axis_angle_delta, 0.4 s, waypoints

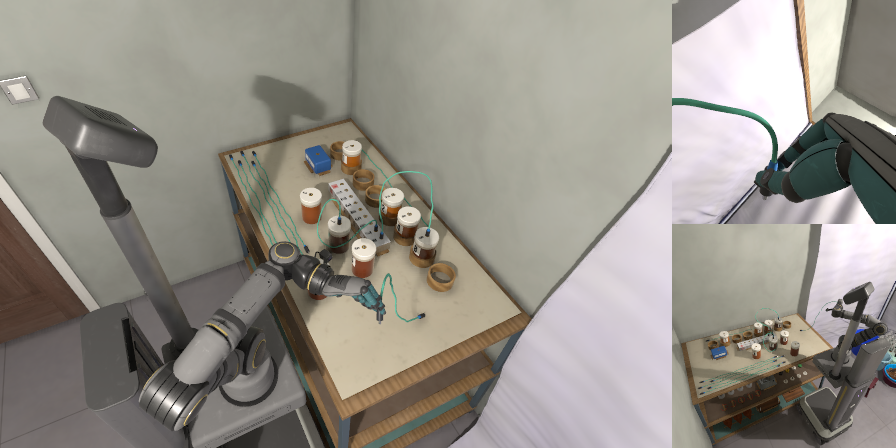R 334 -131 453, 45 -60 -66, 37 -55 75, 1, tips 21 28 105, 13 47 106, 5 38 53. Base. Camera 59 -500 1187, 30 61 -73, 90 -43 0

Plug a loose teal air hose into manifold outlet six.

position: -0.1 0.0 0.4; rotation: -0.78 -0.61 0.16 0.4; gripper: 0.0; thumb: -0.7 1.4 -0.5; index: 0.2 -1.3 -0.5; middle: 0.0 0.0 0.0
base: 0.0 0.0 0.0
